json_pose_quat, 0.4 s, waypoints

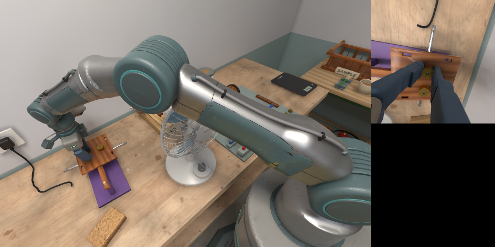R 725 269 102, 14 -5 -99, 92 -35 15, 23. Base. Camera 135 322 658, 49 -52 -70, -75 -66 -4
{"arm": {"position": [0.725, 0.269, 0.102], "rotation": [0.063, 0.821, 0.566, 0.043], "gripper": 0.023}, "base": [0.000, 0.000, 0.000]}

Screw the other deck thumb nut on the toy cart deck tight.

{"arm": {"position": [0.723, 0.266, 0.101], "rotation": [0.066, 0.867, 0.492, 0.036], "gripper": 0.000}}
